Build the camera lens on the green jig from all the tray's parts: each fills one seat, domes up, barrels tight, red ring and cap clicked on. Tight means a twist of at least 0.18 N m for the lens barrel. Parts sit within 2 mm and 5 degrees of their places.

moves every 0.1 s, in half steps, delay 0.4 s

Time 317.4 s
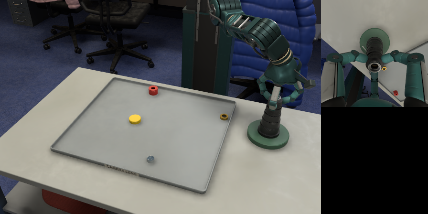C537 R583653458500600501400500504034t500475635i522513634m478513635e550605522

R502498501499438502500t500498500i501501500m498501500
R498500499500394500500t500498500i501501500m498501500
R500500497500384500500
R500500497500384500500i501500499
R501500496500384500500t500503501i499500502m502499501
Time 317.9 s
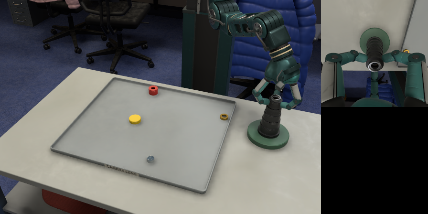C537 R583652459500600500433500574037t500473635i524514635m477513636e551612532

R501500498501384498500t500504501i497499502m503498501
R501498498501400498500
R501498498500478500500t500499500i500500499m501499499
R498500499500562500500t500502498i496498497m506497496
R499500502500608500500t500506496i491495494m511493493
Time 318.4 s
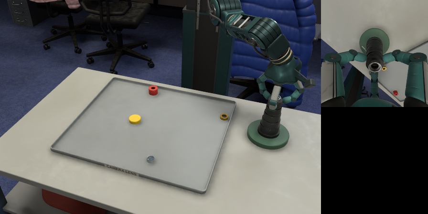C537 R583653458499600500401499483040t500472636i525515635m475514636e551603519

R500498503500616500500t500509495i488493493m514492492
R502498501499616502500
R502498501499616502500t500506497i492495496m509495495
R500498503499614502500t500502499i497498499m503498499
R500498503497608500500t500499500i501500500m499500500
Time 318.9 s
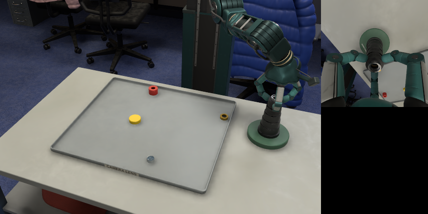C537 R583653458500600500401500484035t500474636i523513635m477513636e550602519

R502498501497570500500t500498500i501501500m499501500
Rt500498500i502501500m498501500
R502500501499504502500t500498500m498501500
Rt500498499i502501499m497501499
Rt500498500
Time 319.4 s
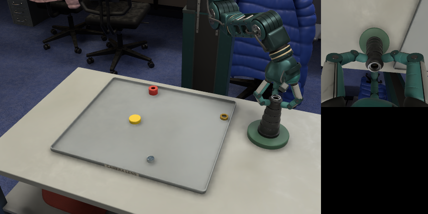C537 R583653458500600501434499575036t500474636i523513635m477513637e551612532

R499500502500492500500t500499500m499501500
R497500500502454501500
R497500500502412501500m499501500
R498500496500390500500t500499500i500500501
R500500497500384497500m499501500
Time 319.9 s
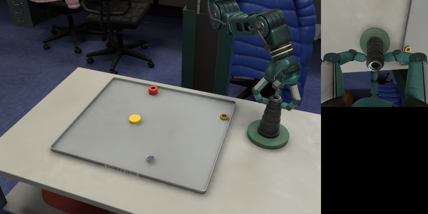C537 R583652458500600500444500583042t500470635i526515635m475515636e552613533

R501498496501384498500
R500498497501384498500t500503501i499499501m502499501
R501498498501384498500t500505501i496498501m504498501
R501498498501402498500t500505500m504498500
R501498498500478500500t500501500i498499500m502499500
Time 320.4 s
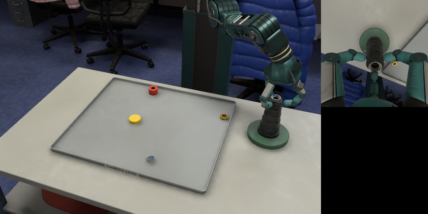C537 R583653459499600500403499525045t500469636i526515636m473515636e550608525

R500500500500560500500t500501499i497498498m504498498
R499502502500606500500t500504497i493496495m509495495
R500500503500616500500t500508495i489494493m513493492
R500498503500616500500t500508495i489494493m512493492
R500498503497616500500t500506497i492495496m509495495
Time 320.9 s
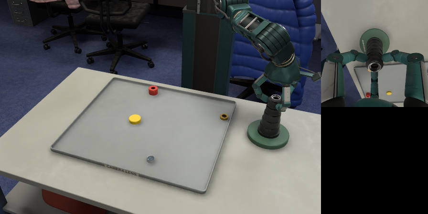C537 R583652458500600500414500449038t500474637i523513637m475514637e552596513

R502498504497616500500t500502500i497498499m503498499
R502498504497600500500t500499500i501500500m499500500
R502498501500524500500t500498500i501501500m498501500
R502498501499440502500t500498500i501501500m498501500
R500500500499394502500t500497500i501501499m497502500
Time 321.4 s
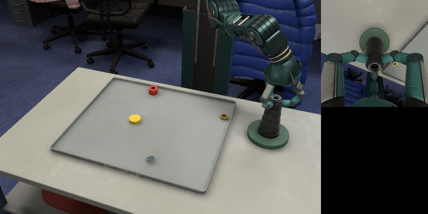C537 R583653458500600501410499544034t500475635i522513635m478513636e550610528

R500502497500384500500i501501499
R501500496501384498500
R500498497501384498500t500504501i501501501m502499500
R501498498500384500500m504498500
R501498498500400500500
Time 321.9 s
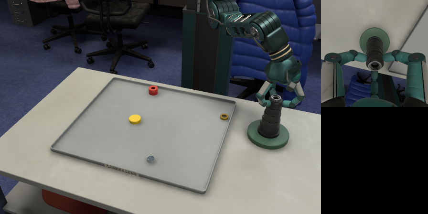C537 R583652459500600500416500554039t500472636i525514636m476514636e550610528

R501498498501476498500t500500499i498499499m501499499
R498500499500562500500t500503498i493496497m506497497
R497502500500606500500t500507496i488493494m511494493
R500500503500616500500t500509496i488493494m513493493
R500498503499616502500t500509495m512493493
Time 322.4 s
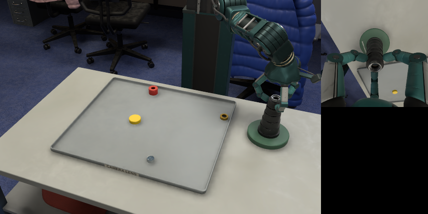C537 R583653458499600500415499448039t500474637i526515636m476514637e552596513

R500498503499616502500t500507496i492495496m509495495
R500498503497616500500t500502499i497498499m503498499
R500498503497602500500t500499500i501500500m499500500
R500498503497524500500t500498500m499501500
R502500501500440500500t500498500i501501500m498501500
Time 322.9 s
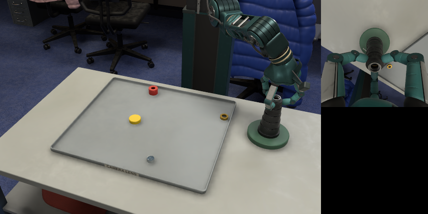C537 R583653458499600501403499525034t500475636i522513635m478513635e550608525

R500500500500394500500t500498500i501501499m497502500
R500500497500384500500t500498500
R500500497500384500500
R501500496500384500500t500504500i502501501m502499500
R501498498500384500500i502501502m504498501
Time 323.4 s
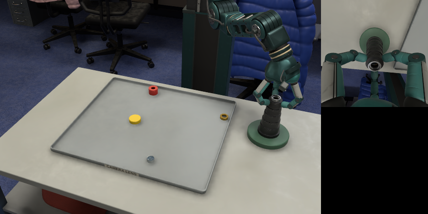C537 R583653459500600500422500562038t500472636i524514635m477514636e551611530

R501498498501400498500
R501498498501476498500t500501500i498499500m502499499
R498500499500560500500t500504497i492495496m507496495
R497502500500608500500t500507495i487493493m512493491
R499500502500618500500t500508495m512493492
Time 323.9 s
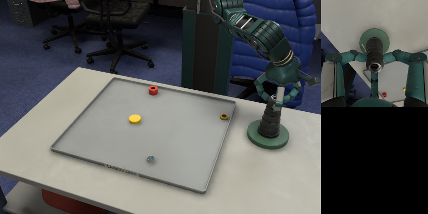C537 R583653458499600500404499473041t500473636i526515635m475514636e551599516

R502498501500616500500t500509496i490494495m512493493
R500498503499616502500t500507497i493496496m509495495
R500498503499616502500t500502499i497498499m503498499
R500498503497600500500t500499500i501500500m499500500
R500498503497524500500t500498500m499501500
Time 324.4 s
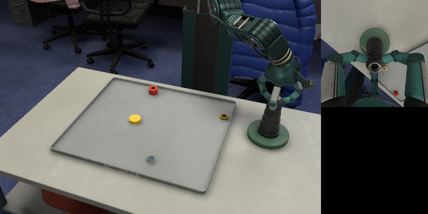C537 R583653458500600501400500504034t500475635i523513634m477513635e550605522

R500500503499440502500t500498499i501501499m498501499
R500500500499394502500t500498500i501501500
R500500497500384500500i501501500m498501500
R500500497501384498500t500499500i501500500
R500500497501384498500t500503501i499500502m501499501
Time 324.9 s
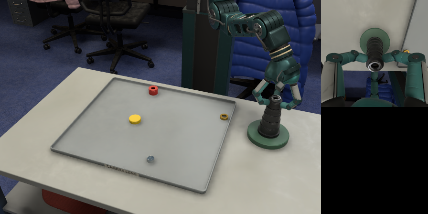C537 R583653458501600500433500574037t500474636i524514635m477513636e551612532

R501498498500384500500i497498502m503498501
R501496498500400500500
R501498498500476500500t500499500i500500499m501500500
R498500499500562500500t500503498i496498497m505497497
R499502502500608500500t500507496i491495494m511494493
